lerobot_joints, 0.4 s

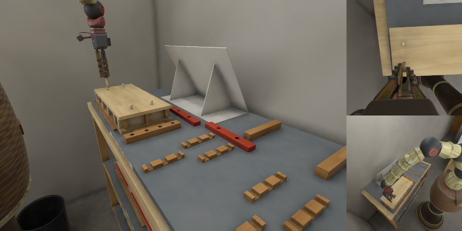R joints -31 36 30 74 0 39 44, 597 336 166, 0 0 -100, -24 -97 0, 10. Torso joints 414. Base. Camera 184 -571 321, 64 67 -38, 71 -70 -3
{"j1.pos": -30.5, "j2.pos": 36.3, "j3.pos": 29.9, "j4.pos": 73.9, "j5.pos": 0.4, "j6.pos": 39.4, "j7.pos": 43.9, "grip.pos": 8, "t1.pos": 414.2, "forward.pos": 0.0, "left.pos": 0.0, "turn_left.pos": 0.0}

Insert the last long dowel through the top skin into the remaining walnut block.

{"j1.pos": -30.7, "j2.pos": 36.7, "j3.pos": 30.1, "j4.pos": 73.8, "j5.pos": 0.4, "j6.pos": 38.9, "j7.pos": 44.0, "grip.pos": 0, "t1.pos": 414.1, "forward.pos": 0.0, "left.pos": 0.0, "turn_left.pos": 0.0}
